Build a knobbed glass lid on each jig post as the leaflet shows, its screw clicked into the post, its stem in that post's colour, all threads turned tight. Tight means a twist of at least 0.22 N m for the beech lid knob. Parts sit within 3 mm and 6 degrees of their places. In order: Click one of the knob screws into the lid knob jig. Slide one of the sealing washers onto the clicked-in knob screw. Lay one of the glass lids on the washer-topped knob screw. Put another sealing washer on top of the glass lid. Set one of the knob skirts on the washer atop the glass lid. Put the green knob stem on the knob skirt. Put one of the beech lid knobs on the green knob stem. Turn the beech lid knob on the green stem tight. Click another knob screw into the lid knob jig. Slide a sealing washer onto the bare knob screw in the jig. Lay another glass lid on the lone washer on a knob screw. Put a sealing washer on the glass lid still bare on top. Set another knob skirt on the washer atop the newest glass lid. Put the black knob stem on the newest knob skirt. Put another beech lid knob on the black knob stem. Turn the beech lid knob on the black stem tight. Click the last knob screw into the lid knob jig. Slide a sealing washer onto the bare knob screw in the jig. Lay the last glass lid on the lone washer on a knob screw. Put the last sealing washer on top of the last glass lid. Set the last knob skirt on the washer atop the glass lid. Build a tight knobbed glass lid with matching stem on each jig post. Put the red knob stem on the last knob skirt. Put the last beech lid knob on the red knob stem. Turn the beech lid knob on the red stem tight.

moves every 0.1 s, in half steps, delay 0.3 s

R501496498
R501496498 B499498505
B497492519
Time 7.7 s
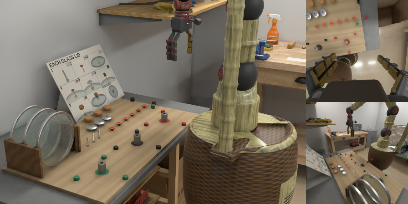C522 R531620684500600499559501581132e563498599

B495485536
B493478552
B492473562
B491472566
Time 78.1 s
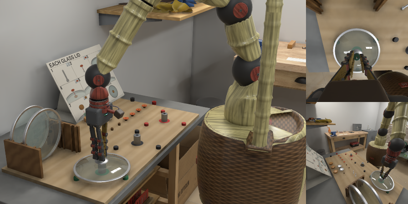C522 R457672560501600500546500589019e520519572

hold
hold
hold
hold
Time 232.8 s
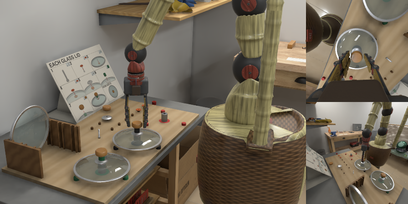C522 R485667615501600500403501475049e539509599

R504500501500432500500
R504502501499474502500
hold
R504498501500502500500
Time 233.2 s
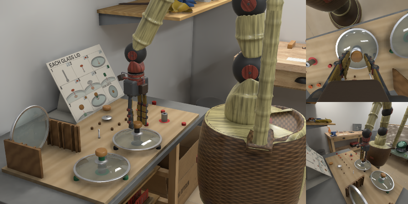C522 R486667615501600501443501418049e539509599

R504498501500508500500
R502500501500522500500
R502500501500558500500
R502500501500592500500
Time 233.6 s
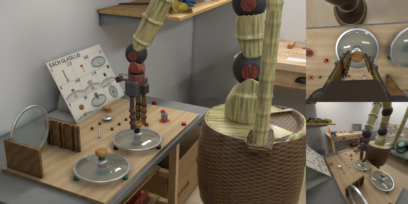C522 R486667615501600500452501412042e539509599

R504500501499610502494
R504500501499614502500
R502500501499616502500
R502500501500616500500
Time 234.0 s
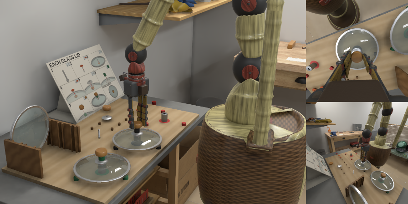C522 R486667615501600501423501436040e539509599

R502500501500614500500
R502498501500614500500
R504498501501616503500
R504498501501616503500
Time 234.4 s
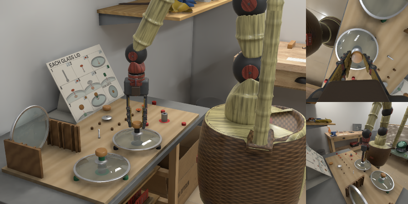C522 R486667615501600500401501514040e539509599

R502498501501614503500
R501498503500614500500
R501498503500614500500
R502498501502614501500
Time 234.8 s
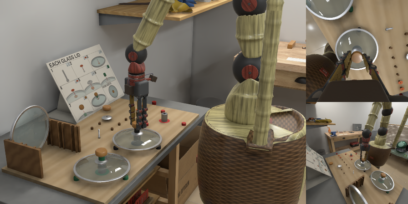C522 R486667615501600500452500588040e539509599

R502498501502614501500
R502498501502614501500
R503498503502614501500
R503498503502612501500
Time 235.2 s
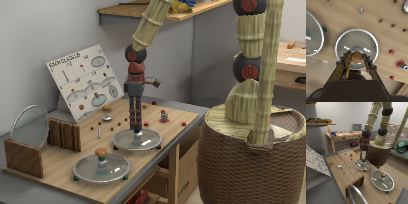C522 R486667615501600500522500597040e539509599

R504498501502612501500
R502498501500614500500
R502498501500614500500
R502498501500614500500
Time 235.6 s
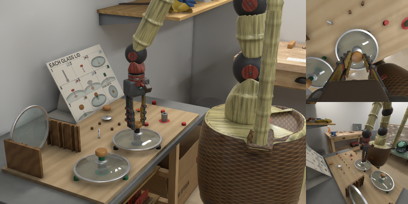C522 R486667615501600500591499541040e540509599

R502498501502614501500
R504498501500614500500
R504498501500614500500
R502498501500614500500
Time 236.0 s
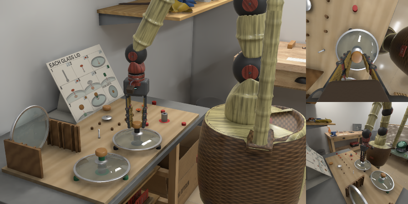C522 R486667615501600500595499470040e540510599

R502498501500614500500
R502498501500606500510
R504498501500568500509
R502496501500526500500
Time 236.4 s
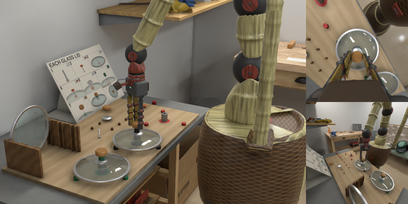C522 R486668615501600500542500409040e540510599

hold
hold
hold
hold
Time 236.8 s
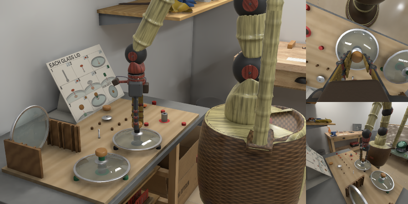C522 R486668615501600500492500400040e540510599

R503498503
Re481490506
hold
hold
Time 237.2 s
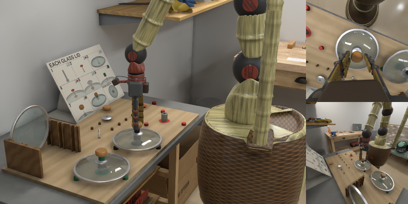C522 R486667615501600500493500400049e540510599

hold
hold
R502498501500454500500
R502498501500408500500
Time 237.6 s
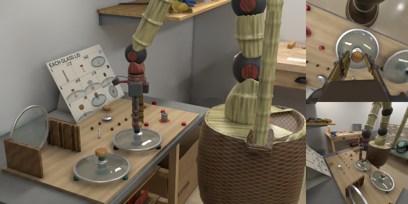C522 R486668615501600500493500400049e539509599

R502498501500386500500
R502496501500386500500
R504496501498384499500
R504496501498384499500
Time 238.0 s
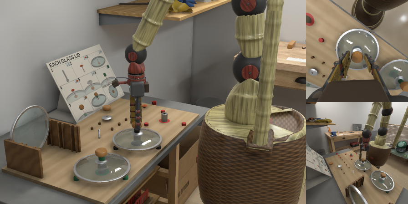C522 R486668615501600500524500403049e539509599

R502498501498386499500
R502498501500386500500
R502498501500386500500
R504496501500384500500
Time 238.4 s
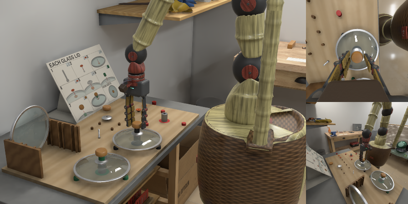C522 R486667615501600500589499453049e539509599

R504496501498384499500
R504498501498386499500
R501498503500386500500
R501498503500386500500
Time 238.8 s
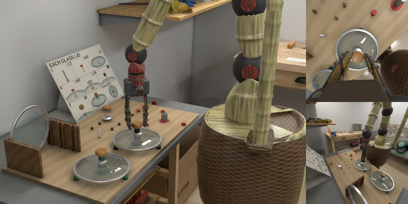C522 R486667615501600501594499534049e539509599

R502496501500384500500
R502496501500384500500
R502496501500386500500
R504498501498386499500
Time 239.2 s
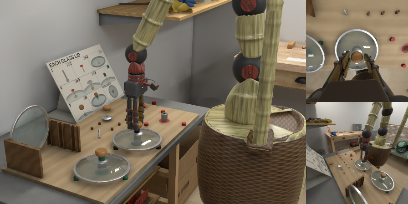C522 R486668615501600500528500596049e539509599

R504498501498386499500
R502498501500384500500
R502496501500384500500
R502496501500386500500
